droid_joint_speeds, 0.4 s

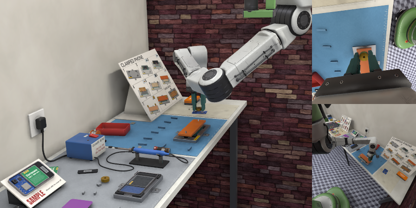R joints -51 57 90 112 -60 -102 -151, 701 -74 910, -1 0 -100, -100 -5 1, 27. Torso joints 482. Base. Camera 194 1702 1448, 35 -90 -27, -93 -36 -4

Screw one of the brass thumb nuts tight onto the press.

[-0.12, -0.08, 0.09, -0.04, 0.10, 0.07, 0.00, 1.00, 0.001, 0.000, 0.000, 0.000]
